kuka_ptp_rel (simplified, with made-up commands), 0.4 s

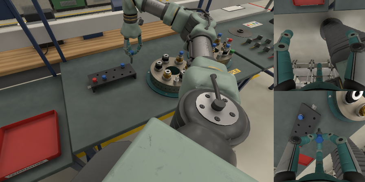R joints 90 73 -76 87 -138 130 -8, 452 -524 209, 1 0 -100, -91 42 -1, 16, tips 0 -16 145, 13 9 146, -14 8 146. L joints 117 34 -78 117 -102 128 -46, 355 127 364, 0 0 -100, 0 -100 0, 142, tips 0 82 147, 71 -41 147, -71 -41 147. Torso joints 417. Base. Head -53 49. Camera 73 -64 582, 39 -53 -75, -80 -60 0

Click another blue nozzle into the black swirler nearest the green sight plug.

R: PTP_REL {A1 4.33, A2 11.90, A3 -0.63, A4 7.09, A5 -2.50, A6 6.65, A7 -9.15}
R: GRIP(28.0)
R: SET_index({index_x 0.9, index_y -0.8, index_z 0.0})
R: SET_middle({middle_x 1.0, middle_y 0.9, middle_z 0.0})
L: PTP_REL {A1 -0.03, A2 0.08, A3 -0.10, A4 -0.09, A5 -0.05, A6 -0.01, A7 -0.19}
